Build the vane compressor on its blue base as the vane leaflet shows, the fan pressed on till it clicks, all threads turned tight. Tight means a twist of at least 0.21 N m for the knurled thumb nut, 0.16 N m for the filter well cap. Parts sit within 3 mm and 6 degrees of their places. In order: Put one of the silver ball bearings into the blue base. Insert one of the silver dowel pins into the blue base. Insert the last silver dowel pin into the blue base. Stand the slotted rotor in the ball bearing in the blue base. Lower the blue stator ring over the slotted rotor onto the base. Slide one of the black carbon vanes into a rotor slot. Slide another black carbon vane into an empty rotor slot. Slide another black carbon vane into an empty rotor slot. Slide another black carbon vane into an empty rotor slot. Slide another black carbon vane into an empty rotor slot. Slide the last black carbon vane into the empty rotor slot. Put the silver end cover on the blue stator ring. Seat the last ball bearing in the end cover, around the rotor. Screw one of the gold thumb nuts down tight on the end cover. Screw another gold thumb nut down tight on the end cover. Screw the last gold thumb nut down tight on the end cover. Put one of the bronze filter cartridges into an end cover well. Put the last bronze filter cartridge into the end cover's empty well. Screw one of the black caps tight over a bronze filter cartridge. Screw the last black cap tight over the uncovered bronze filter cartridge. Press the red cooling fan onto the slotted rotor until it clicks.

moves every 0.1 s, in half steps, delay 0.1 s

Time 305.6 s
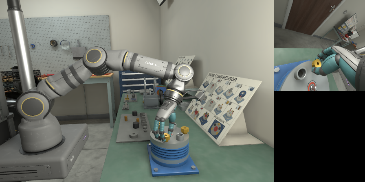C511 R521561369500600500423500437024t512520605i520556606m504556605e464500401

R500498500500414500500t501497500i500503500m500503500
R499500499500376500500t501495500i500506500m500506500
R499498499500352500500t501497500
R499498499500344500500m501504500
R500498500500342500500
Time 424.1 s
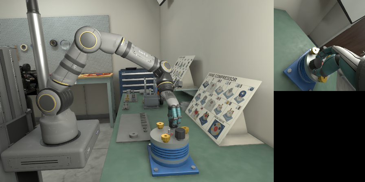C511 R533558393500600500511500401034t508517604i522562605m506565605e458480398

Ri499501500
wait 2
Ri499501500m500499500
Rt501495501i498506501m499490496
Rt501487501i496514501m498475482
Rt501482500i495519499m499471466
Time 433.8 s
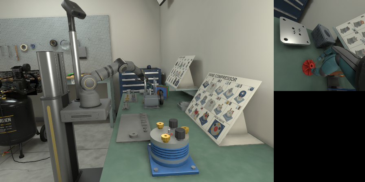C511 R526578628500600500578500562019t513518604i513561605m505537562e470509543

R501516499
R501532499499502499500
R501542499
R500538500
R499524499
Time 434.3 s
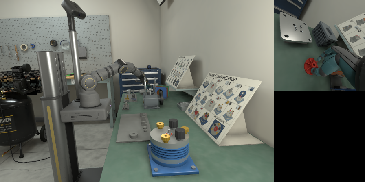C511 R526583628500600500579500561019t513518604i513561605m505537562e471511544

R500512497
hold
hold
Rt500503500i500498500
Rt500505500i500496500
Rt500505500i500496500
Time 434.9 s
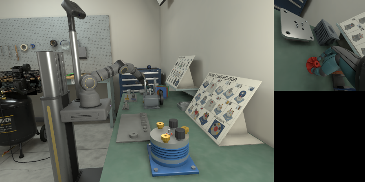C511 R526585628501600500579500561018t513518604i513561605m505537562e471512545

Rt500505500i500495500
Rt500504500i500495500
Rt500504500i500495500
Rt500504500i500495500
Rt499504500i500495500
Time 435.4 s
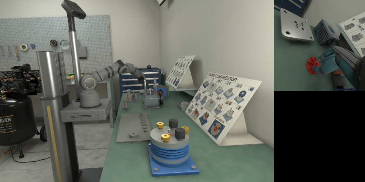C511 R526585628501600500579500561007t513525605i513554606m505537562e471512545

Rt500502499i500497499
Rt500506498i501494498m500500498
Rt501508497i501492497m500500497
Ri501493498
Rt501508498i501492498m500500497
Rm500500497
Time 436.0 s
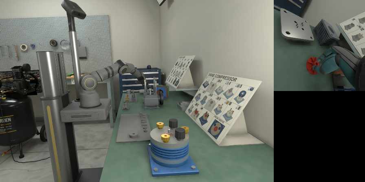C511 R526585628501600500579500561006t513526604i513552605m505537560e471512545

hold
hold
R501474499m500500497
R501446499e501484487
R501410499
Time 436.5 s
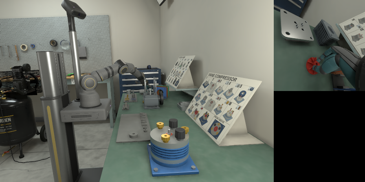C511 R526585628501600500579500561006t513526604i513552605m506537557e471512545

R500386497m500500498
R499370499
R501364496
R505368483499502501500m500501499
R513378466499504501500
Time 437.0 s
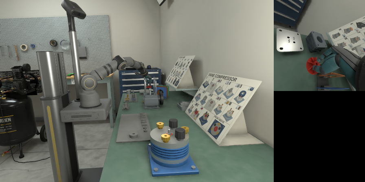C511 R527560628501600500579499561006t513526604i513552605m506537554e469505542

R525406433500508500500
R537440403500512500500e501454432
R547470381500516500500e504456418
R549488373501518501500
R551496371500518500500
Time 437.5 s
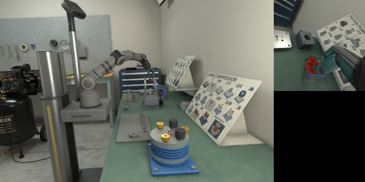C511 R533544612501600500583500555006t513526604i513552605m506538553e468495532

R549498370500518500500
R549498370499518501500
R551500371499518501500
R552500370499518501500
R551500371500518500500e496492441
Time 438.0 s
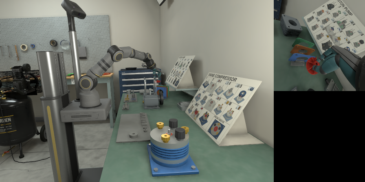C511 R543544585500600500590500544006t513526604i513552605m506538553e466489517

R549498370500518500500
R549498370500518500500
R546498370500518500500
R542500369499518501500
R535500368499518501500
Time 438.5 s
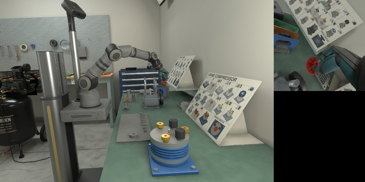C511 R554544559500600500595500532006t513526604i513552605m506538553e465488506

R526500365500518500500
R511498364500518500500e473490447
R494498364500518500500e463484446
R474498368500518500500e448476448
R454498374500516500500
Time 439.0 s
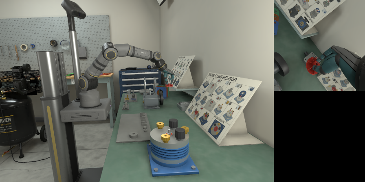C511 R557544533500600500598500521006t513526604i513552605m506538553e461486495

R433500384500514500500
R415498395499512501500
R403498405499512501500
R397500411499510501500
R396506415499510501500e397466504
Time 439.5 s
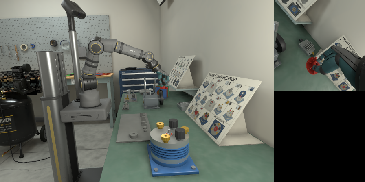C511 R544544510501600500599499511006t513526604i513552605m506538553e443478488

R403514422499508501500e410476502
R431530445500506503500e443488499
R462544470
R488538492
R499524499
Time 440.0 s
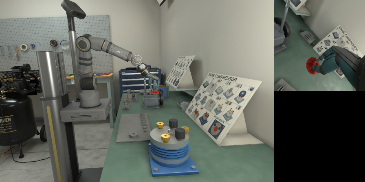C511 R526549495500600499600500505006t513526604i513552605m506538553e428473489

hold
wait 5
R503500500
hold
hold
hold
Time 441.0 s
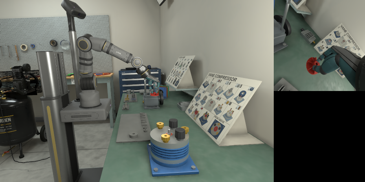C511 R526551495500600499600500505006t513526604i513552605m506538553e429473489

B500499500
B500491500
B499475500
B499459500
B499450499
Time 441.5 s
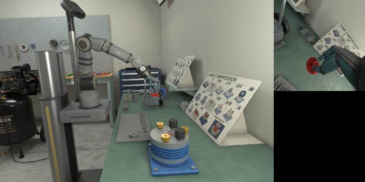C511 R526551490500600499600500505006t513526604i513552605m506538553e429473485

B499451499
B499461500
B500477500
hold
hold
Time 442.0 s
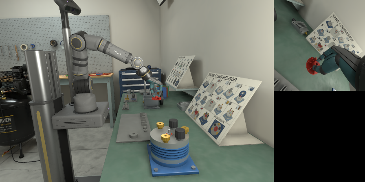C511 R526551469500600500600500505006t513526604i513552605m506538553e429473464

hold
hold
R501498496
R500488486500502500500
R501478467500504500500
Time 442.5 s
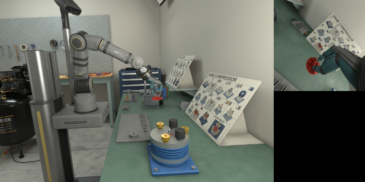C511 R527551470500600499600500505006t513526604i513552605m506538553e429473464

R500480431500510500500
R502488397500514500500
R501496371500516500500
R499498361500518500500
R499500359500518500500
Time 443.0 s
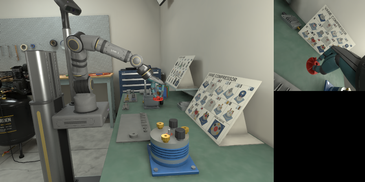C511 R527548453500600500600500497006t513526604i513552605m506538553e427475459

R499500359500518500500
R501500360500518500500
R501500360500518500500e507540446
R501500360499520501500e511542447
R499500359497520500500
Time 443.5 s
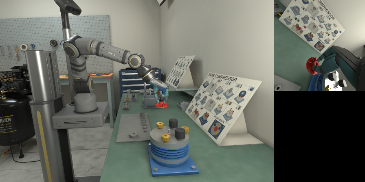C511 R527548427500600500599500485006t513526604i513552605m506538553e427481448

R499500359497520500500
R501500360499518499500
R501500360499518499500
R501502366499518499500
R500514392499514499500
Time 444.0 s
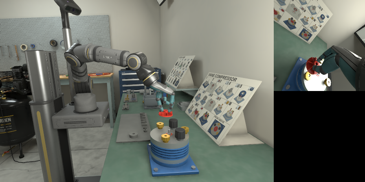C511 R527548394500600500596500471006t513526604i513552605m506538553e432492438

R501524426499510501500
R500524462
hold
hold
R500500500499500499500
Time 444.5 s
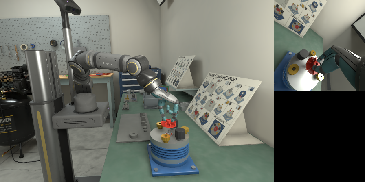C511 R526552382499600500594501466006t513526604i513552605m506538553e438500433

hold
R501498501
hold
hold
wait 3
R501512501501500496500
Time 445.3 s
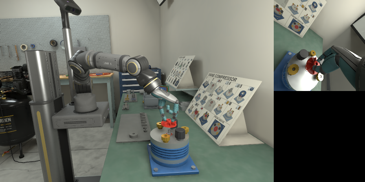C511 R526552382499600499594500466006t513526604i513552605m506538553e437500433

R501522501501502493500
R501522501501502493500
hold
R500504500
hold
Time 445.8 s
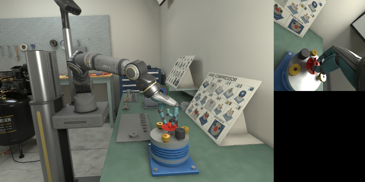C511 R527555382503600500594497465006t513526604i513552605m506538553e436501433

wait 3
R500500500
hold
hold
R500504500
R500508500500498500500
R500512500
R501512501
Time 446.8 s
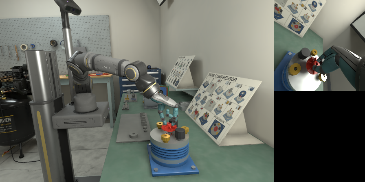C511 R526556382503600500594497465006t513526604i513552605m506538553e436501432

R501514501
R501516501
hold
hold
hold
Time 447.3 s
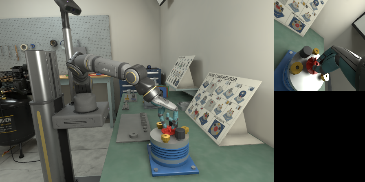C511 R526559382503600500594497466006t513526604i513552605m506538553e436502432

hold
R500506500
R500512500
R500518500
R500518500
R500524500
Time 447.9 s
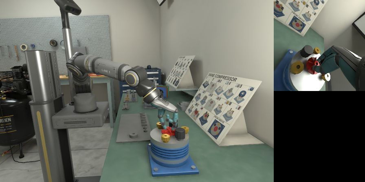C511 R526560382503600500594497466006t513526604i513552605m506538553e436502432

R500528500
R500532500
R501536501e497516492
R501534501
hold
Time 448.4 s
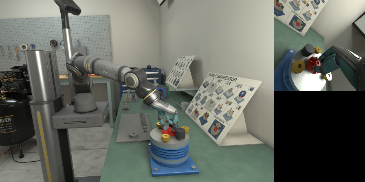C511 R526561382504600500594496466006t513526604i513553605m506538553e436503431

R503524500501502501500
R501518499
R501512499
R501506499
R501500499
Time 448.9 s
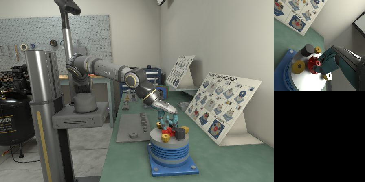C511 R526561382504600500594497465006t513526604i513553605m506538553e435503431

R500496500
R500496500
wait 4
Rt500504499i500496499
Rt500501500i500499500
Rt500499500i500501500
Rt500498500i500502500
Rt500497500i500503500
Rt500496500i500503500
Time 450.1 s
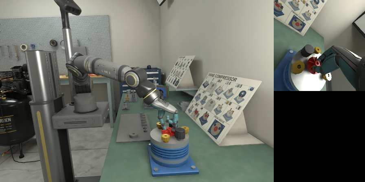C511 R526561382503600500594497465008t513525604i513554606m506538553e435503431

Rt500491500i500509499m500499503
Rt500490500i500509499m500500505
Rt500490500m500500505
R501500501t500497500i500501500m500500505
Rt500501500m500499504
